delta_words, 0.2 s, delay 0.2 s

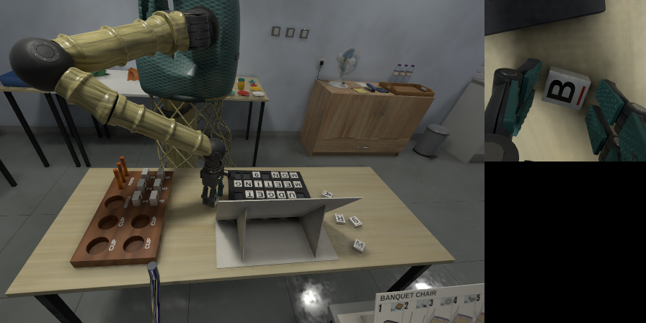R -62 673 655, 0 100 0, -39 0 -92, 58. Base. Camera 705, 5 59 80, 100 -9 0

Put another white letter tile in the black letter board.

R down 5 tipaway 0 B500500500
